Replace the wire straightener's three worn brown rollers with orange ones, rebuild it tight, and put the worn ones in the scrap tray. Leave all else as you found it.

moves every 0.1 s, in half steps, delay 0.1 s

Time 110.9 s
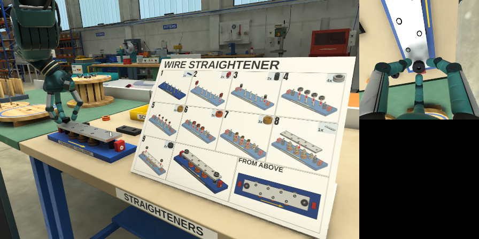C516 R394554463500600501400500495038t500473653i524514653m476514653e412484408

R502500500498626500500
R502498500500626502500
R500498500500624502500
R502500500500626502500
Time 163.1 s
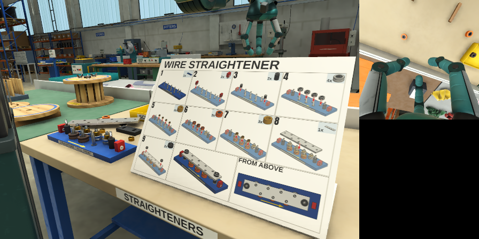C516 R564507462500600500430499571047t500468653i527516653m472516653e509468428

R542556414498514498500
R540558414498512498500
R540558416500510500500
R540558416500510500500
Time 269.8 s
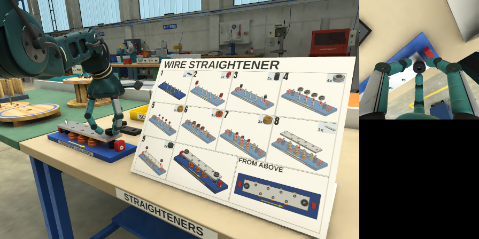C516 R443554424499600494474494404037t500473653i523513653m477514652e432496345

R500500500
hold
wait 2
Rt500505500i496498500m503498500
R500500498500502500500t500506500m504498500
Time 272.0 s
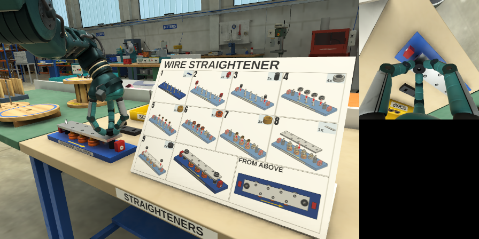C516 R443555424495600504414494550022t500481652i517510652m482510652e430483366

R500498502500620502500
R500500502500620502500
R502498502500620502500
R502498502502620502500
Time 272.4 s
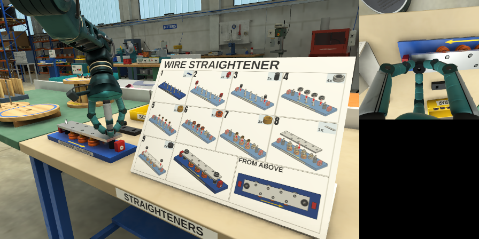C516 R442555424500600506479494598022t500481652i517510652m482510652e434470377

R502500502502620502500
R502500502502620502500
R502500502502622502500
R504500502502620502500
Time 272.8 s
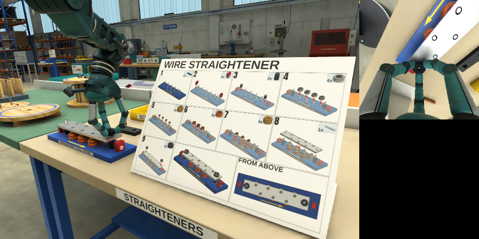C516 R442555424505600504559494581022t500481652i517510652m482510652e440472375

R504500500504620502500
R504500500504622500500
R504500500502622500500
R504500500502622500500
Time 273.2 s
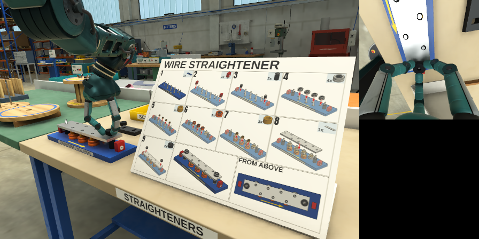C516 R442555424507600500599493511022t500481652i517510652m482510652e442484362

R504500498504620500500
R502500498504620500500
R502500498502620500500
R502500498502618498500
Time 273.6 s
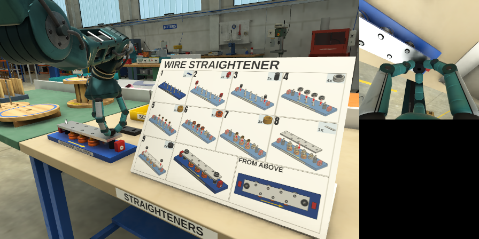C516 R442555424505600495574493433022t500481652i517510652m482510652e439493351

R502500498502604498500
R502500498504582498500
R502500498502548498500
hold
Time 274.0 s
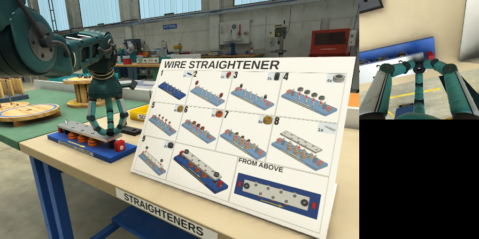C516 R443555424500600493511493401022t500481652i517510652m482510652e435496345

hold
R500500498502500500500
hold
hold
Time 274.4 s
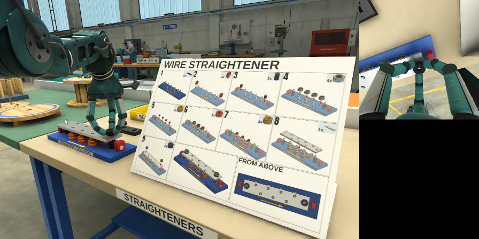C516 R443555424500600494503494400022t500481652i517510652m482510652e434496345

Rt500517492i478488487m522488487
R500500498500494500500t500506498i492496497m508496497
R500500498500468500500t500499500i501500500m499500500
R500500498498440500500t500499500
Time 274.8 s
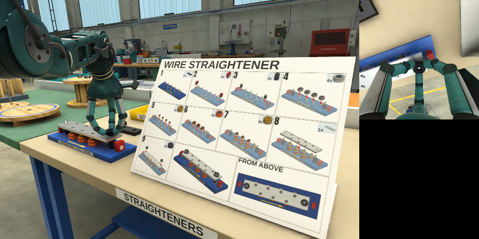C516 R443555424500600494506494400024t500480652i517510652m482511652e434496344

R500502498498410500500t500499500i501501500m499501500
R500502498500392500500t500499499i502501499m498501499
R500500500502382502500t500496499i505503500m496502500
R498500500500380502500t500496499m496502500
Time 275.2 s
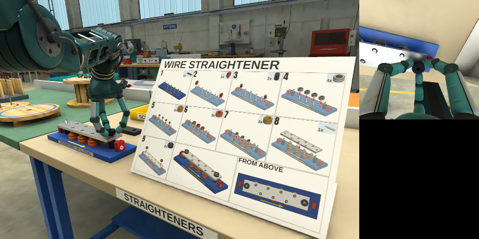C516 R443555424505600495564493424030t500476653i519511652m480512652e437494348

R500496502500380502500t500496500
R500498502500380502500t500498500
R500498502500380502500
R500498502500382500500
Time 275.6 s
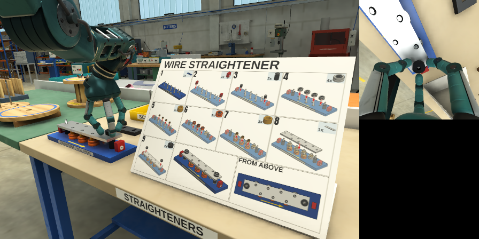C516 R443555424506600500600494498038t500472652i523513652m476514652e441487358

R500498500500382500500
R500498500500380500500
R500498500498380500500
R498498500498382500500
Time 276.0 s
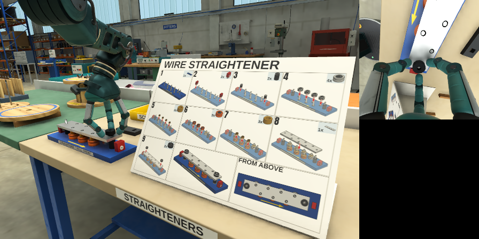C516 R443555424504600505568493573038t500472652i523513652m476514652e441476371

R500498500498382500500
R500500500500380500500
R500500500500380500500
R498500500500382498500
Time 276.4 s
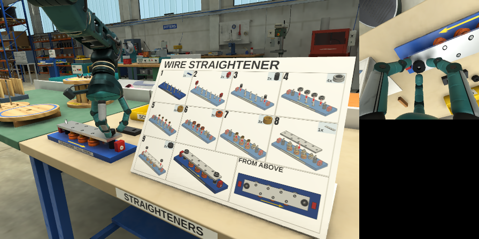C516 R443555424499600506491494599038t500472652i523514652m476514652e437467379

R498500500500382498500
R500500500500380500500
R500502500500380500500
R500500500502380500500
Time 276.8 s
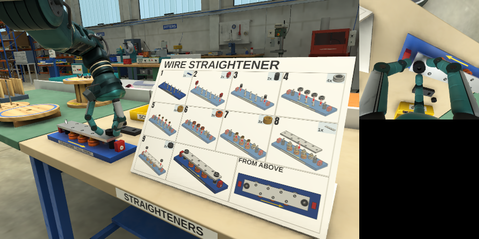C516 R443554424494600503420494560038t500472652i523514652m476514652e431478370

R500502500502382498500
R500500500502382498500
R498500500500382500500
R500500498500380500500
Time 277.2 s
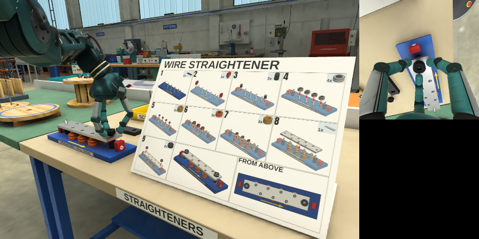C516 R443555424494600499402494481038t500472652i523514652m476514652e429489357

R500502498502380500500
R500502500502384500500
R502500500502400500500
R502500500502420500500
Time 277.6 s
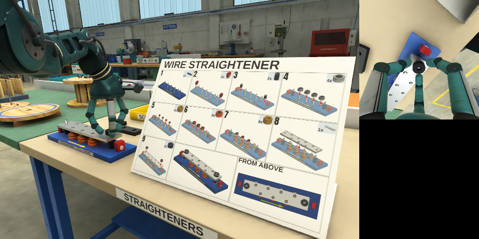C516 R442555424497600494448494415038t500472652i523514652m476514652e431495347

R500500500502452500500
hold
R500500500
hold
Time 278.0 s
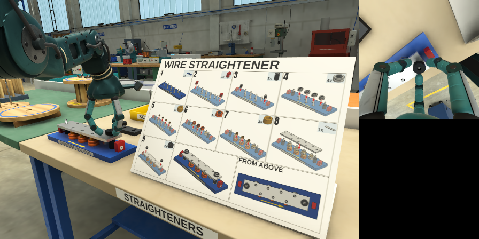C516 R442555424499600495474495404038t500472652i523514652m476514652e432496344

Rt500502500i498499500m502499500
Rt500504500i496498500m504498500
R500500500498502500500
Rt500504500i496498500m504498500
R500500500t500504500i496498500m504498500
Rt500504500i496498500
